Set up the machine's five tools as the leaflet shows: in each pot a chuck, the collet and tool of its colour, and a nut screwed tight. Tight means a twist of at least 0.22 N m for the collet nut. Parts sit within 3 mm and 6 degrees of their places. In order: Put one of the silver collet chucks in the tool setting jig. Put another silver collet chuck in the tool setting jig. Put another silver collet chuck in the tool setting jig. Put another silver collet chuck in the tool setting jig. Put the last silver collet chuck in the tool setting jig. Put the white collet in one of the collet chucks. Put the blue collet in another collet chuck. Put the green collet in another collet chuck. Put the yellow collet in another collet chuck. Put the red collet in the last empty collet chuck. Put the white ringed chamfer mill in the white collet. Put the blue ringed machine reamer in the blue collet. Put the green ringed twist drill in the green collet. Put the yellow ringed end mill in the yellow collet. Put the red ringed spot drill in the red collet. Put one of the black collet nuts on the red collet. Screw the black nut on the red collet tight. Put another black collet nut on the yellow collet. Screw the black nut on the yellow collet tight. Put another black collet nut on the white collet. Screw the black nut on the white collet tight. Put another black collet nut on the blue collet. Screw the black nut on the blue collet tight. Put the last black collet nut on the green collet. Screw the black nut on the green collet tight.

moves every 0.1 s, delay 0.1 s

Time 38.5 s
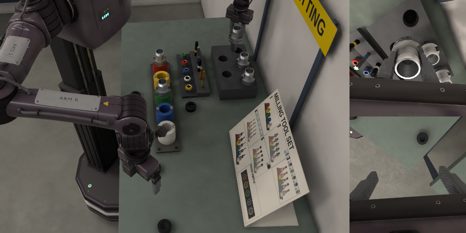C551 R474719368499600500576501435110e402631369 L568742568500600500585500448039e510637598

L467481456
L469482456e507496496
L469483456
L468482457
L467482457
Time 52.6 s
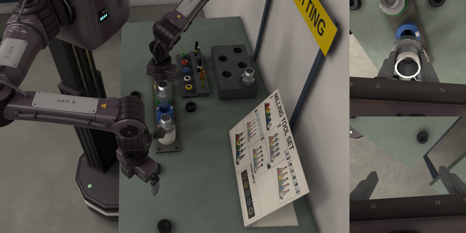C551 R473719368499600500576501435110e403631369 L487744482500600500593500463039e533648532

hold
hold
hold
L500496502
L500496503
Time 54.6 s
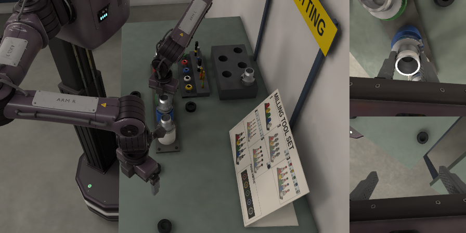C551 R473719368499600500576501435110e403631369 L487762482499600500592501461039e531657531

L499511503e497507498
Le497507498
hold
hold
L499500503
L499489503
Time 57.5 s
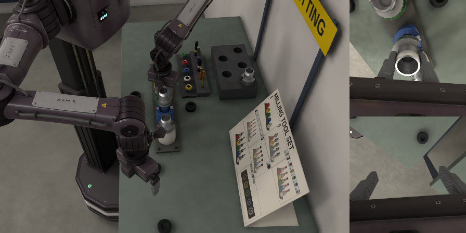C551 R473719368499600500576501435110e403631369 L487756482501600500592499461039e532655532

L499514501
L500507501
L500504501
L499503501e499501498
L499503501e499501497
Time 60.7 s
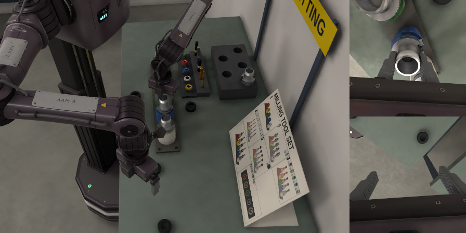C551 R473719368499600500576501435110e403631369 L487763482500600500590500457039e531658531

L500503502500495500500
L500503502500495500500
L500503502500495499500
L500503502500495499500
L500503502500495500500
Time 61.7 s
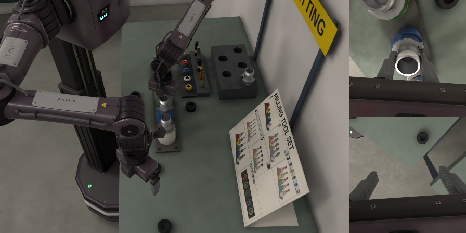C551 R473719368499600500576501435110e403631369 L487764482500600500594500466040e530659531

hold
L500501501500499500518
hold
L500500501
hold
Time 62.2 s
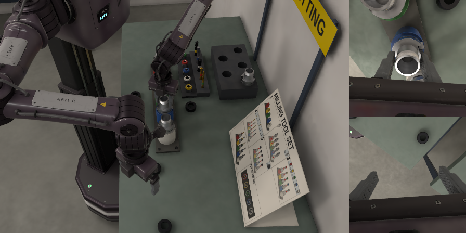C551 R473719368499600500576501435110e403631369 L487764482500600500594500467052e530659531

L499500502
hold
hold
hold
hold
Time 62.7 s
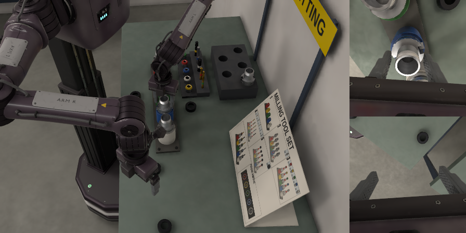C551 R473719368499600500576501435110e403631369 L487764482500600500595500467057e530660531

L500487501
L502474502
L512470507500498500500
L524474513500497499500e509477523
L535485518500496500500e507479532
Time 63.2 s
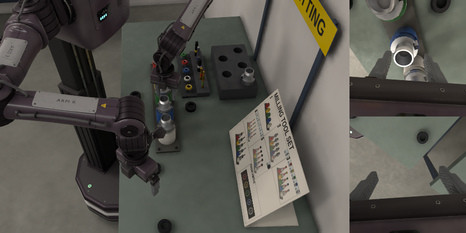C551 R473719367499600500576501435110e403631369 L491754484500600500595500469057e532655535

L543495522500495500500e504483539
L547499524500494500500e500486539
L547499523500494500500e498487536
L546499523500494500500e496490532
L546500523500494500500e496489527
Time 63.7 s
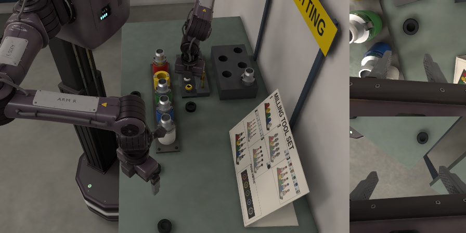C551 R473719368499600500576501435110e403631369 L518752497500600500598500480057e533644558

L546499523500495500500
L546499523500495499500
L546499523500494499500
L546499523500494500500
L547499522500494500500
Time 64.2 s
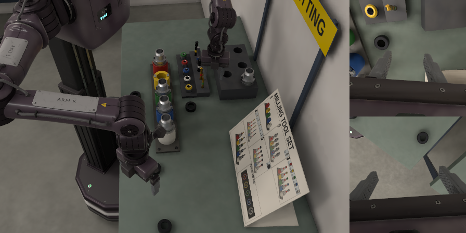C551 R473719368499600500576501435110e403631369 L544751509500600500600500491057e530641569

L546499522500494499500
L546499523500495499500e501497498
L546499523500495500500e502497494
L545499522500494500500e504500489
L542499521500494499500
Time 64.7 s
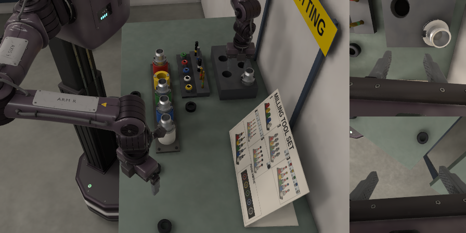C551 R473719368499600500576501435110e403631369 L570751521500600500600500502057e530640568

L534498517500496499500
L523499512500497500500
L512499507
hold
L499499500500500499500
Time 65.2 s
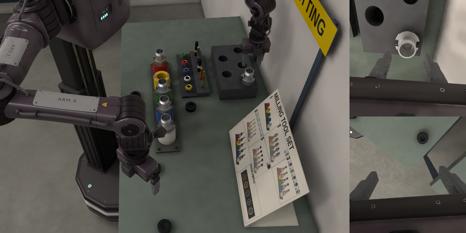C551 R473719368499600500576501435110e402631369 L582751526500600500600500506057e532641565

hold
L498500501
L498509501
L498520500
L498528499
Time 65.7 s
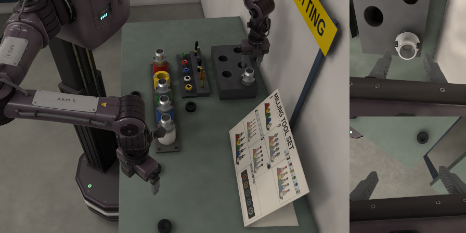C551 R473719368499600500576501435110e402631369 L581754526500600500600500506057e532642565

L499532500
L499527500
L498518500
L499508500
L499502501
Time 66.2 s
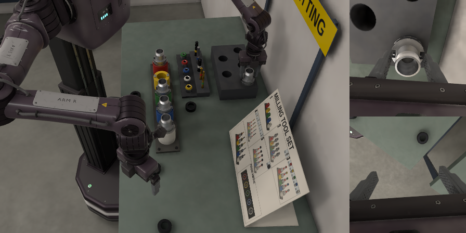C551 R473719368499600500576501435110e402631369 L581768526500600500600500506057e532651558

hold
L499499501500500500471
hold
hold
hold
hold
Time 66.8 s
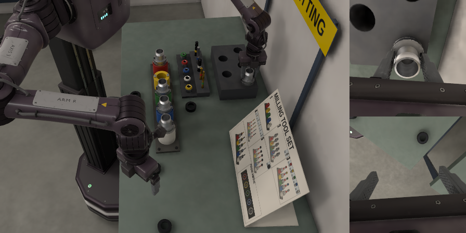C551 R473719368499600500576501435110e403631369 L581768526500600500600500506039e532651558

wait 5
L499498500
hold
hold
L498485500
L498470500
L500455500e501472513
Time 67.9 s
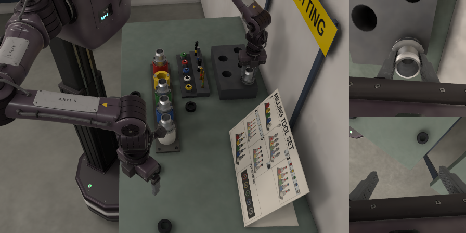C551 R474719368499600500576501435110e402631369 L581764526500600500600500506040e532648561

L498446500e500470515
L495454499
L493469497
L489484496500501500500
L485492495500502500500
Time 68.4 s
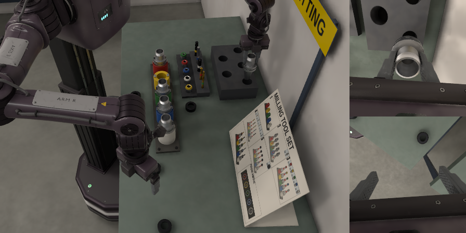C551 R473719368499600500576501435110e402631369 L579746525500600500600500506040e531638568

L475495493500503500500
L465494490500504500500
L455493487499505500500
L449493486499506500500
L447494486500506500500e498498504
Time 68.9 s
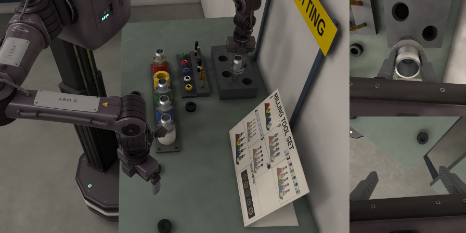C551 R474719368499600500576501435110e402631369 L562745520501600500600499499040e528637574

L449495486500505500500e499498502
L450494486500505501500e500500500
Re504500499 L449494486500506501500e502502496
L449494486500506500500e503502494
L451495487500505500500e505503491
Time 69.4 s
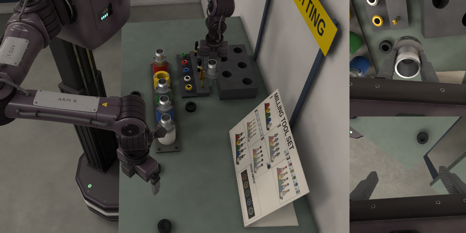C551 R474719368499600500576501435110e403631369 L531744512501600500599499487040e527638576

L461495489500504501500e506502489
L472495493500504501500e505501492
L487495496e503499496
L496496500e501499498
Le501498500
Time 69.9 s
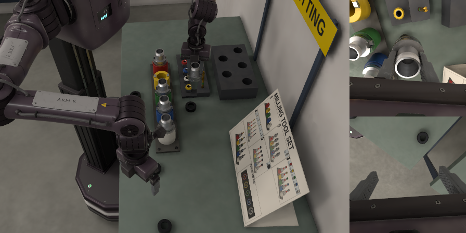C551 R473719368499600500576501435110e402631369 L519744508501600500598499482040e529639572

hold
hold
B499500501
B492496510
B479489526
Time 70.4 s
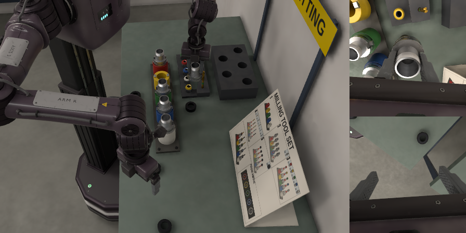C551 R474719368499600500577501436110e402631369 L518744509500600500599500483040e527639574

B466481543
B457476554
B454475558
B457477554
L502497498 B466481543
